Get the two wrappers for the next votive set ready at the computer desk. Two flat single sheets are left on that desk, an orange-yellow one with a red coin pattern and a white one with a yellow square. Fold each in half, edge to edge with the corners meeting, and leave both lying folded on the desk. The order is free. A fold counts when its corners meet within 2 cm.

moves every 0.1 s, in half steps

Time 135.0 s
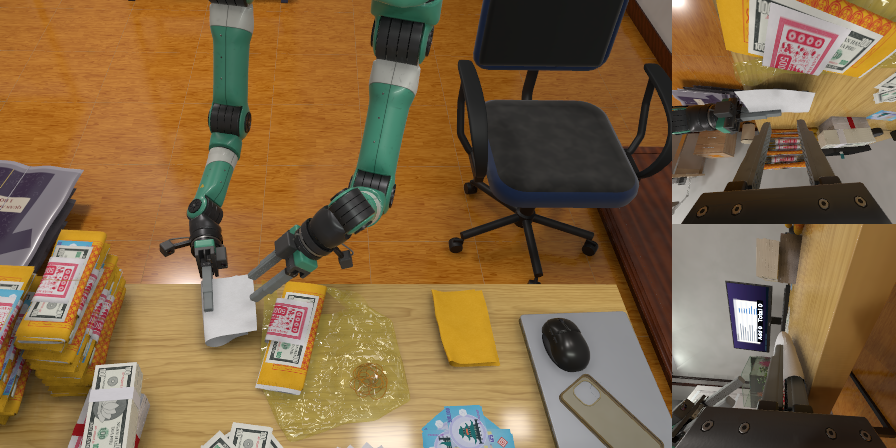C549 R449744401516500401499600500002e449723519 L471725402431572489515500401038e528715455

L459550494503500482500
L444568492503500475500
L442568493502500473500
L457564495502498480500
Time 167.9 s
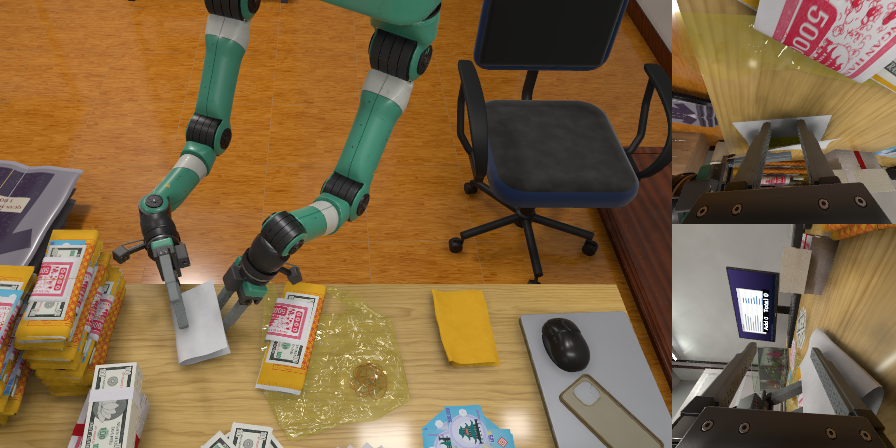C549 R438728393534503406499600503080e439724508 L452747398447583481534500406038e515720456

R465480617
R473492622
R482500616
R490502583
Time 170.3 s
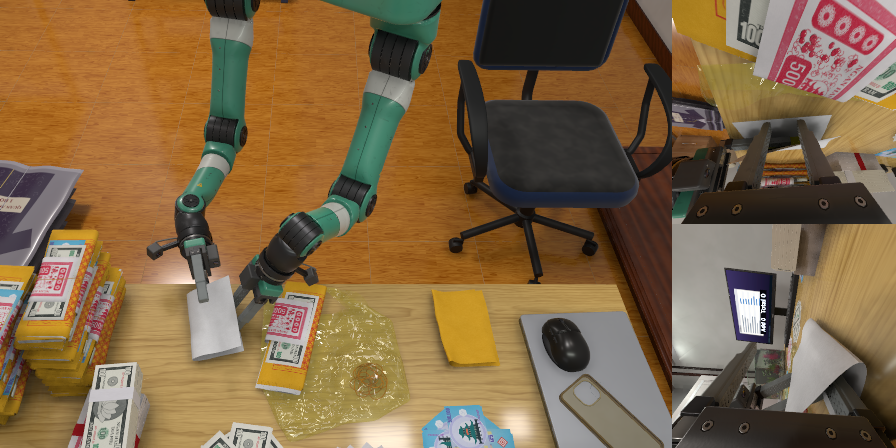C549 R451734392526502403499600502080e447728512 L459747399446583484528500404038e519722456

R472502470
R468502486500502500500
R475504494
R485506498
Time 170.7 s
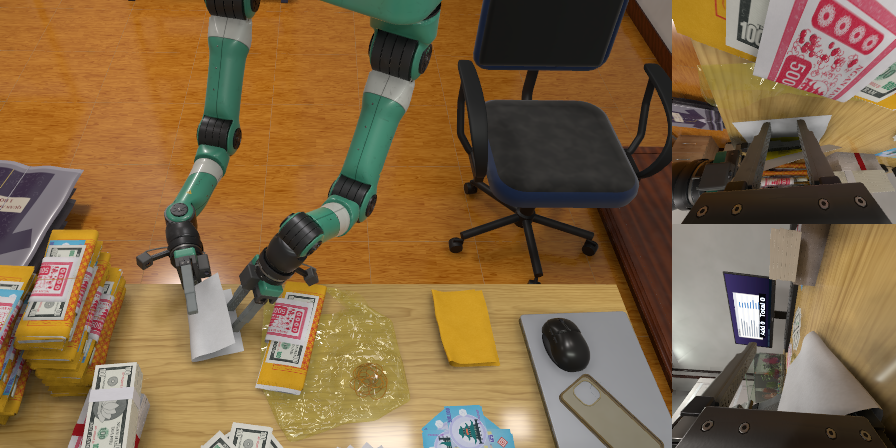C549 R446734388525502403499600502080e444724507 L459747399446583484528500404038e519722456

R492506498
R497506499501500497500 L504506502
R495506499503500489500 L504498502500502500500
R490504499505500478500 L504486502499504503500
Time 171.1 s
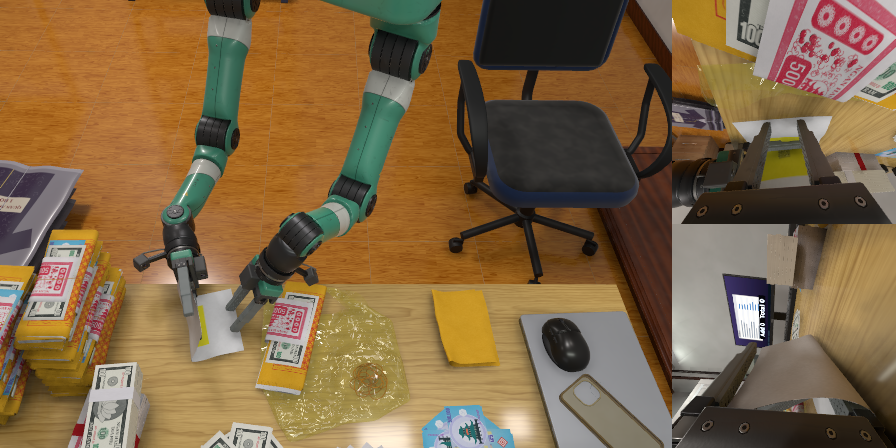C549 R444735388525502403501600503079e444723506 L460747399446583484528500404038e519721456

R487504498508500471500 L504466502498506508500
R485504498509500469500 L501444502497504514500
R485504498508500467500 L499432503495502519500
R486504499507502470500 L498426504495500519500
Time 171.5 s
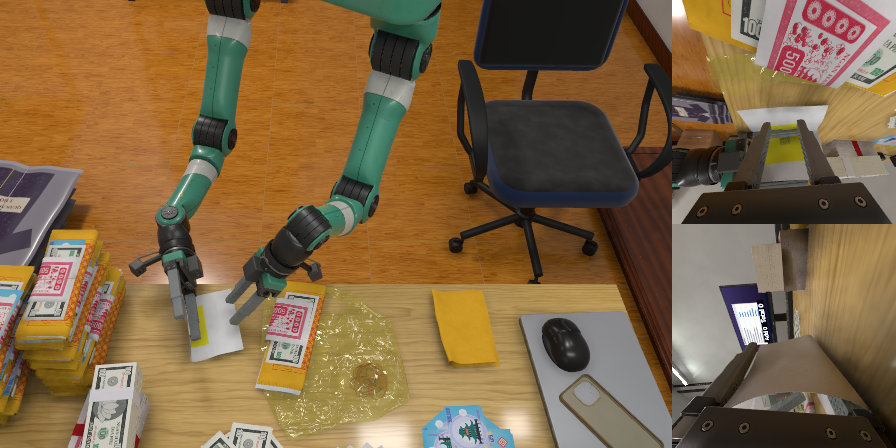C549 R442735387526503403518598508079e442722504 L460739400440579484526500403038e520721455

R490504499505502478500 L490426499496500516500
L481424495
L473426493500502507500
L470430493499500505500
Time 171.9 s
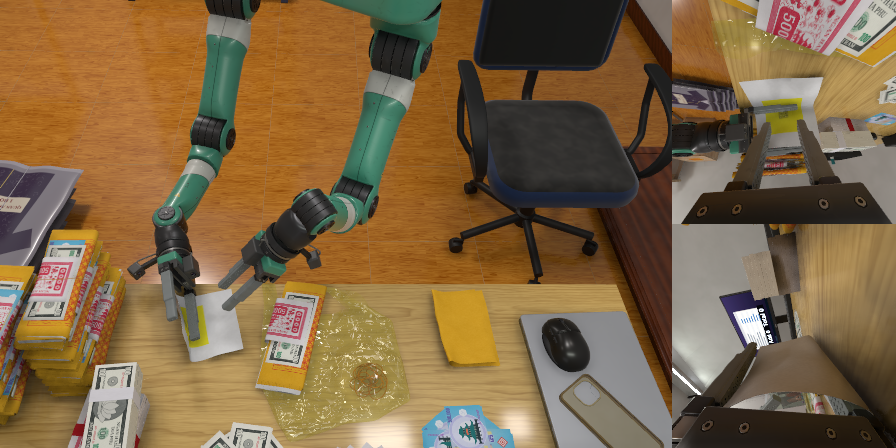C549 R441735387525503403528596510079e441722504 L457726399435574483526500403038e519718451

L479452496
L490476499499500503500
L498494501
hold
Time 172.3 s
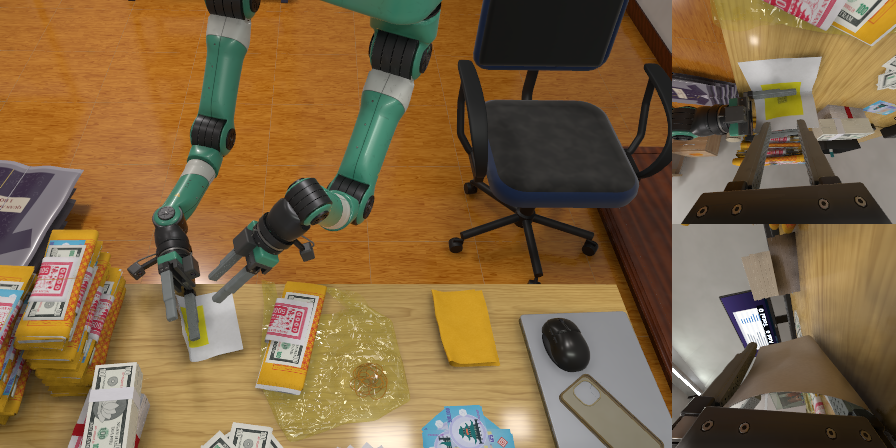C549 R441735386525503403528596510079e441722504 L455720399433572482525500403038e517715449

hold
L489498467500500500469
L477498435
L464496414
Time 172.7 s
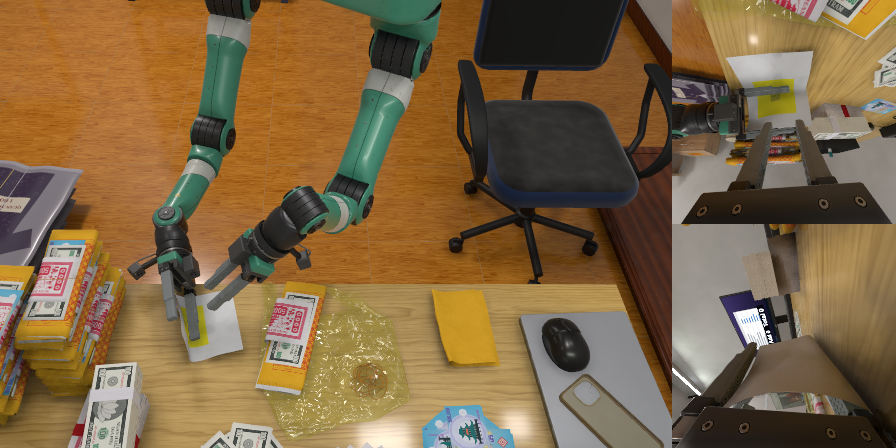C549 R441735386525503403528596510079e441722504 L452720392433572483525500403026e516712446

L458496418
L444498438
L434502456
L435508474
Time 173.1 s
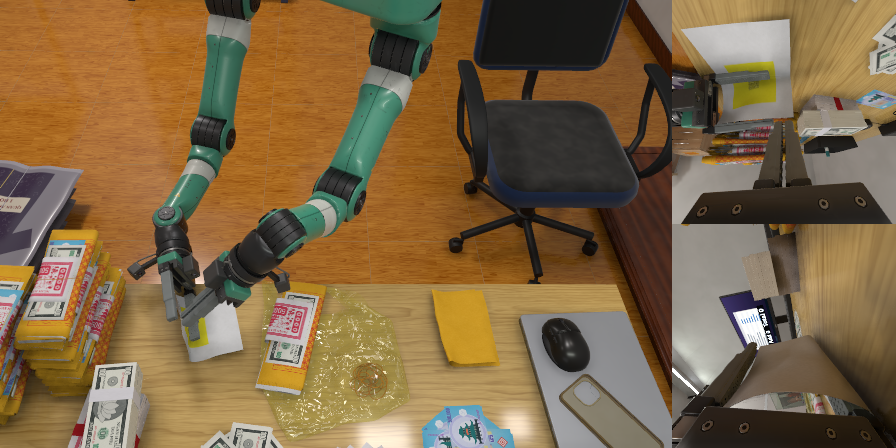C549 R441735386525503403528596510079e442722504 L443720381433572483525500403003e511702440

L448514484
L470524493
L492532498
L516532504
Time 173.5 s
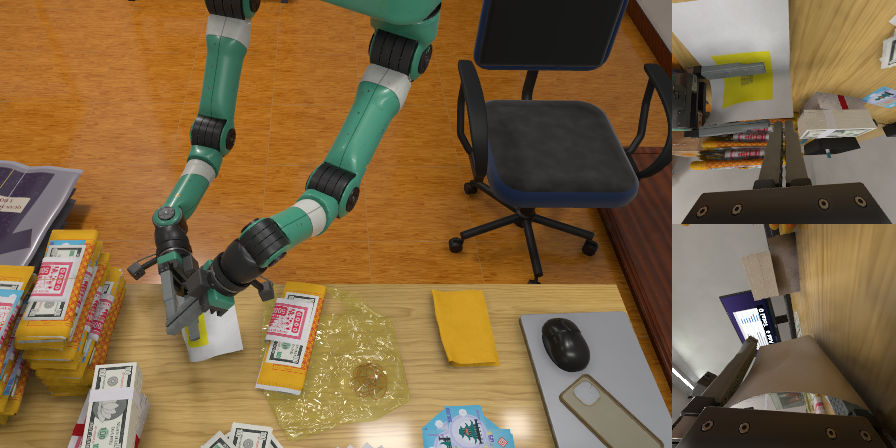C549 R441735386525503403528596510079e442722504 L438724380433572483525500403003e508698439

L538526509
L552524513499500498500
L557528517501500497500
L555538518503500493500
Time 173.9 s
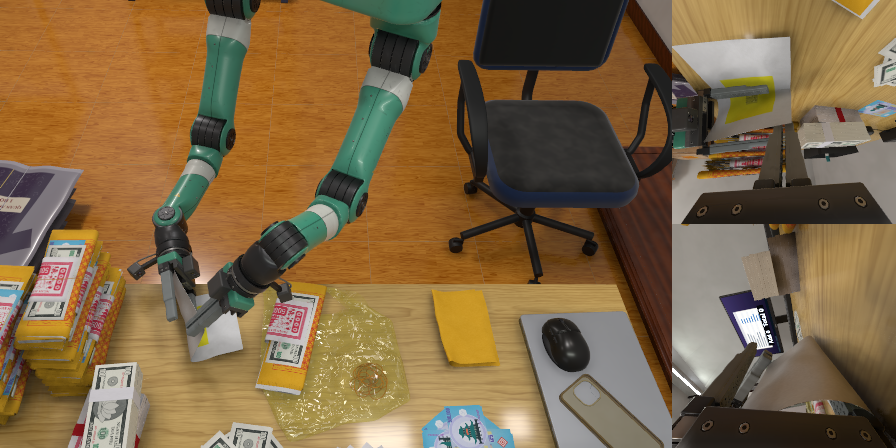C549 R441735386525503403528596510079e441722504 L446728382434573482526499403003e512705442

L550542517504500491500
L533532513
hold
L504504502
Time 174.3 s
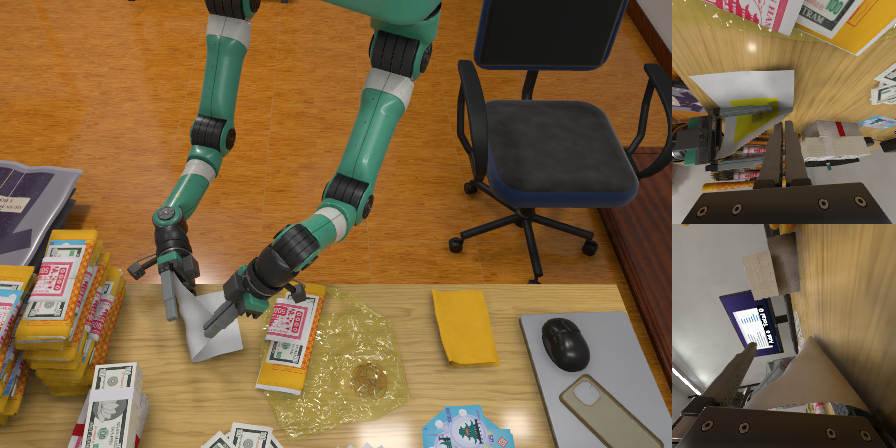C549 R441735386525503403528596510079e441722504 L452733384436575483525500403003e515710444

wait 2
R505504504498500508500
R510502505495500519500
R515502505493498527500
R518504506492498533500
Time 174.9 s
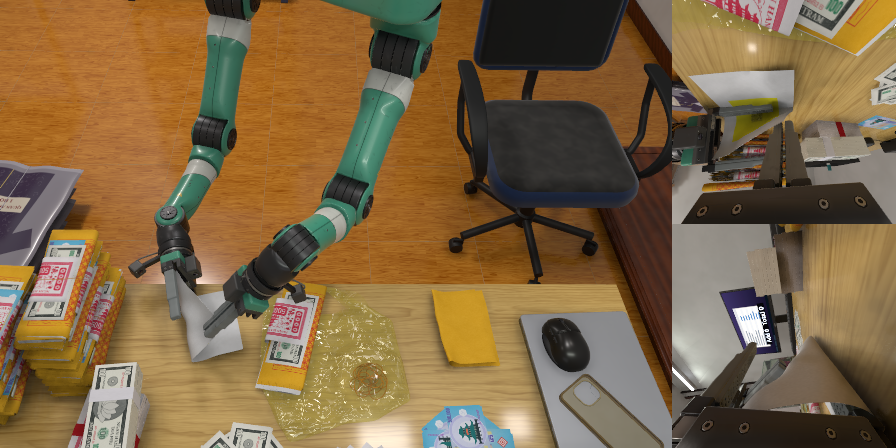C549 R442735387525503403519598508079e442722505 L452733384437575483525500403003e515710444

R518504506492498533500 L499502503
R518504506493500535500 L500502504
R516504507493500530500 L499502505
R515502505493500527500 L499502505
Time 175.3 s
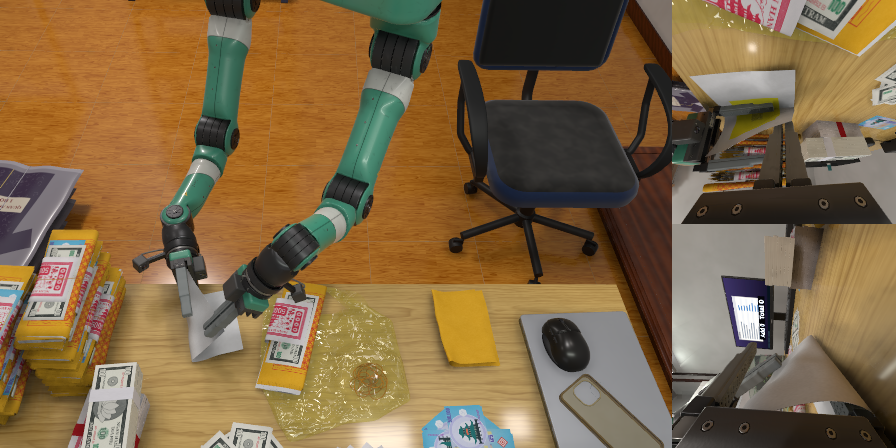C549 R445735387525503403500600503079e444723506 L452733385436575483525500403003e515710444

R513502506494498525500 L499502505
R512502504495498522500 L500502507
hold
R505502504498500508500
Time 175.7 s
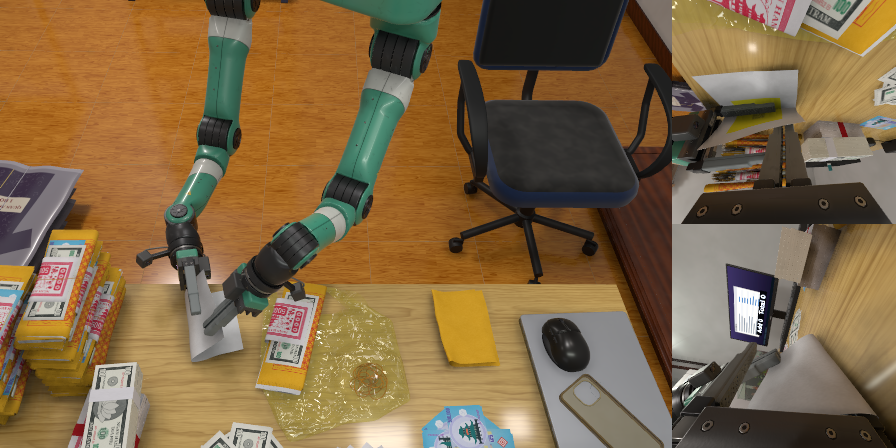C549 R446735388526503403487599499079e444724507 L451734386436575483525500403003e515711445

hold
hold
R501504502
hold
hold
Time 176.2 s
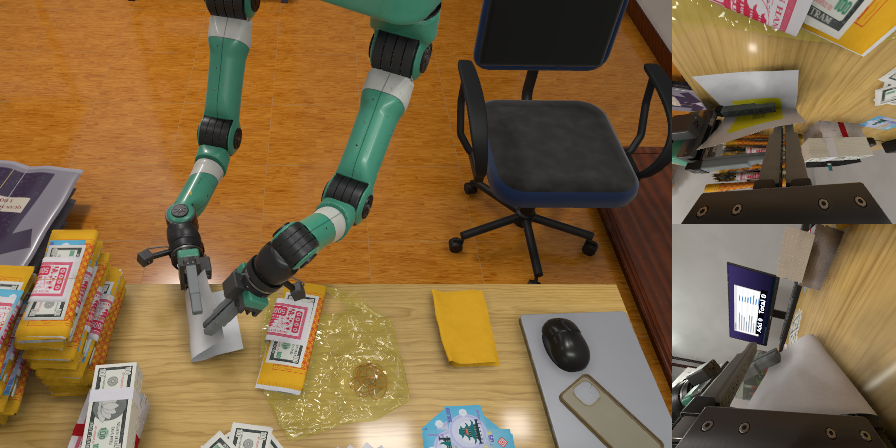C549 R447735388525503403486599499079e445724507 L451734386436575483525500403003e515711445

hold
L500494516500500500529
L498490532
L497488546
L495490550
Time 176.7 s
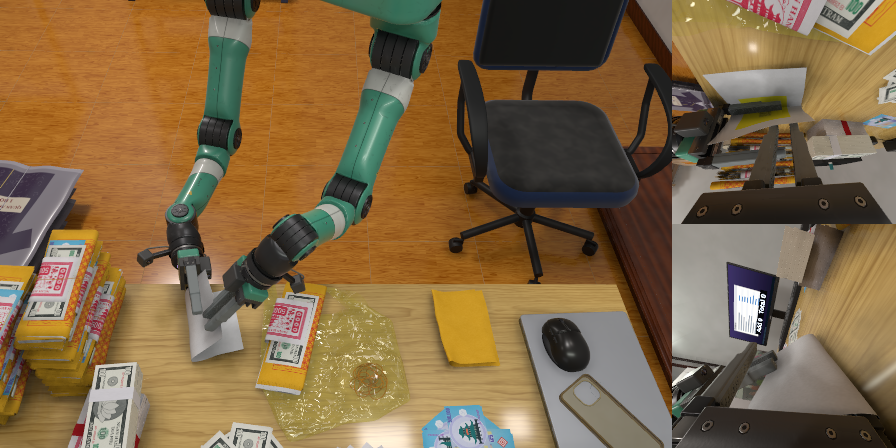C549 R447735388525503403486599499079e445724507 L451732390437575483526500403023e515713447

L496498547501500497500
R499502503501500497500 L496508540
R493504500504500484500 L500522528501500495500
R487504498507500470500 L505532516503502493500
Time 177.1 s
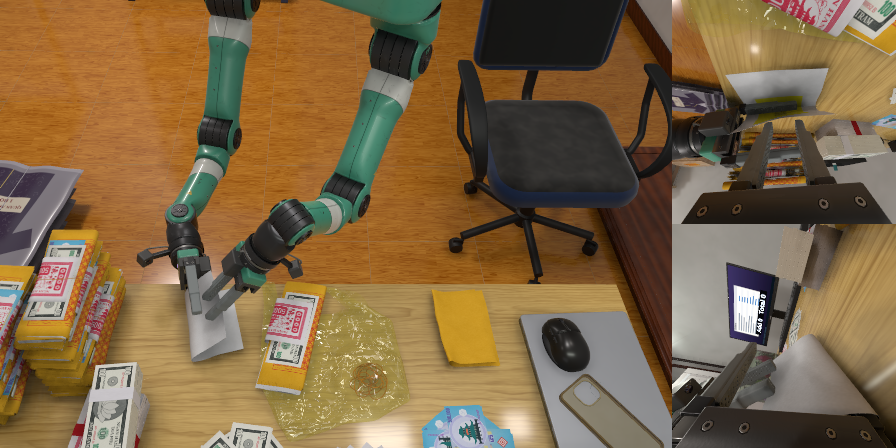C549 R446735388525503403488599500079e444724507 L450733397438576483526500403032e515716451

R482504497508502460500 L506530506
R479502496509502457500 L504522502502500496500
R479502496511502456500 L503516501501500497500
R479504496512500458500 L503514501500500496500
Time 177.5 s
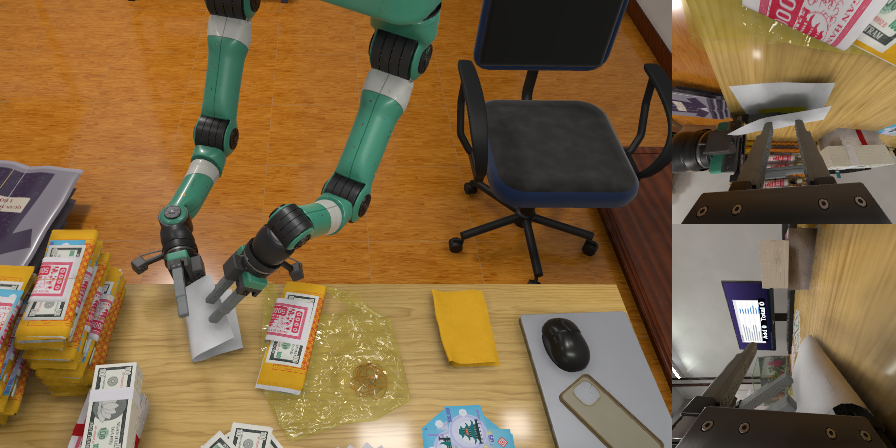C549 R443735387525502403512599505079e443723505 L451737398440578484525500403032e515717452

R482506497511500461500 L504526500500500496500
R485506498509502464500 L505538501501500495500
R488506500506502475500 L505544501501500495500
L504540502501500495500
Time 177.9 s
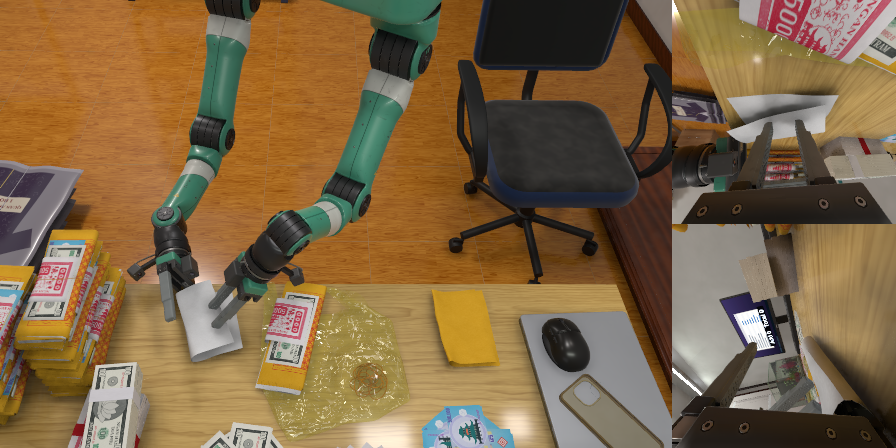C549 R440735386525502403533594511079e441721504 L452743398442580485525500403032e515718453

R498504501 L501534502
L501528502
hold
hold
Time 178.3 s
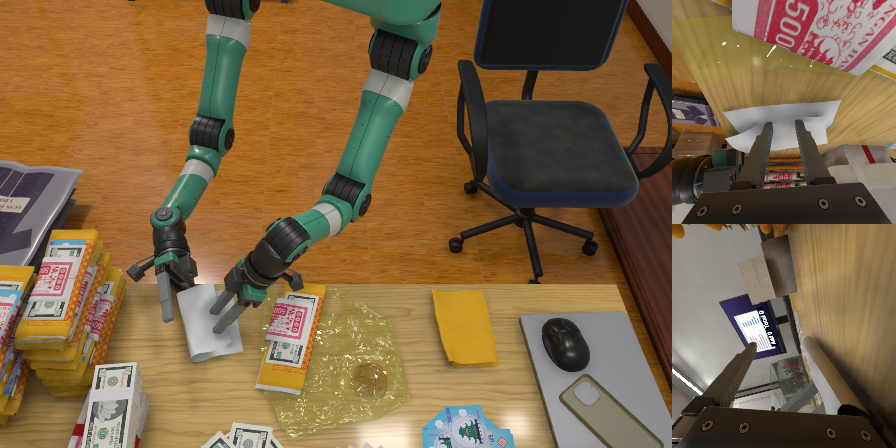C549 R440735386525503403534593512079e441721504 L452747398443581485525499403032e516719454

L504510502
hold
hold
R508502505497500514500
R513502506492500529500
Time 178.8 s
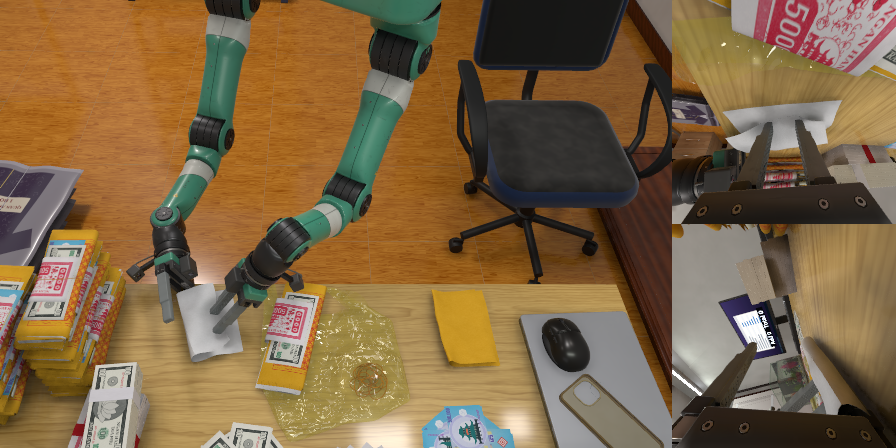C549 R440735386526503403533594512079e441721504 L452747398443580485525499403032e516719455

R520502506489500539500
R521502508488498542500
R521504508488498542500 L503502501
R521504508489498539500 L503496501
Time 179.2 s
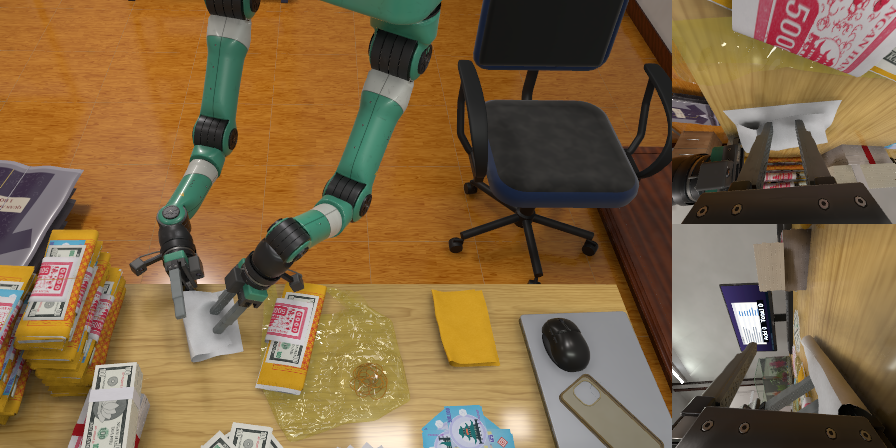C549 R443735387526503403510599506079e443723505 L452747398443580485525500403032e516719454

R516504507493500527500 L506494499501504497500
L509492495499508498500
L511494491500512500500
L514498492500512500500
